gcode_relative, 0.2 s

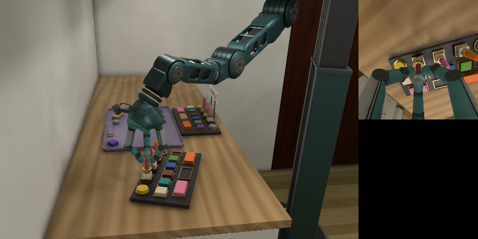R 382 569 93, 0 0 -100, -64 -77 0, 16, tips 0 -16 150, 14 8 151, -15 8 151. Base. Camera 90 1280 510, 25 -89 -37, -96 -28 2

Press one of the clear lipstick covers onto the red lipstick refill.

G91 G1 X-0.3 Y-0.1 Z-2.8 A0.0 B0.0 C0.0 S24.6
